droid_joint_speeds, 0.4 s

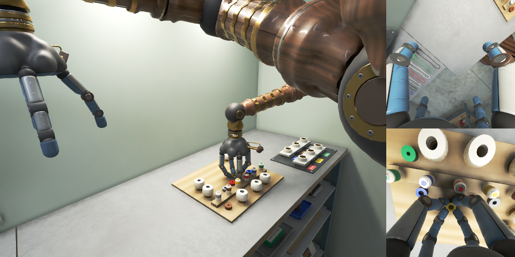R joints 47 82 -106 113 76 -79 12, 600 -177 27, 0 0 -100, 55 83 0, 21, tips 0 -19 179, 20 -1 179, 0 21 179, -20 -1 178. L joints -31 109 78 108 -111 -95 10, 578 453 391, 0 0 -100, 0 -100 0, 195, tips 0 110 179, 110 0 179, 0 -110 179, -110 0 179. Torso joints 315. Base. Camera 95 468 501, 74 -61 -30, -65 -76 -5

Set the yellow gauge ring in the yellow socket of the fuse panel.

[0.00, 0.01, 0.01, 0.01, 0.01, -0.01, 0.00, 0.97, 0.000, 0.000, 0.000, 0.000, 0.000, 0.000, 0.000, 0.000, 0.000, 0.000, 0.000, 0.000, 0.00, 0.00, 0.00, 0.00, 0.00, 0.00, 0.00, 0.00, 0.000, 0.000, 0.000, 0.000, 0.000, 0.000, 0.000, 0.000, 0.000, 0.000, 0.000, 0.000, 0.000, 0.000, 0.000, 0.000]
